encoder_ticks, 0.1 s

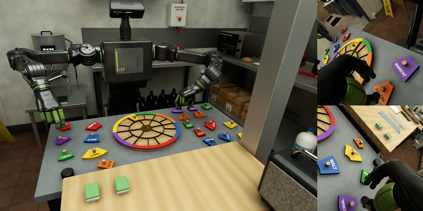R joints 57 88 -55 114 86 -52 7, 441 -371 99, 4 3 -100, 94 35 5, 22, tips 15 28 124, 24 65 125, 6 65 125, -10 40 66, -21 39 60. L joints 77 61 -79 101 122 -79 -75, 394 217 66, -2 -5 -100, 34 94 -5, 29, tips 15 -25 124, 24 -69 125, 6 -69 125, -10 -40 66, -21 -39 59. Torso joints 388. Base. Camera 1225 -246 522, -84 32 -43, 34 94 3
2693,3055,1417,3351,3030,1459,2123,22,15,28,124,24,65,125,6,65,125,-10,40,66,-21,39,60,2929,2746,1149,3196,3441,1150,1198,29,15,-25,124,24,-69,125,6,-69,125,-10,-40,66,-21,-39,59,388,0,0,2048

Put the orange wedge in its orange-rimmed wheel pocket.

2693,3055,1417,3351,3030,1459,2123,22,15,28,124,24,65,125,6,66,125,-10,40,66,-21,39,59,2923,2748,1148,3197,3438,1154,1194,27,15,-27,124,24,-66,125,6,-66,125,-10,-40,66,-21,-39,59,388,0,0,2048
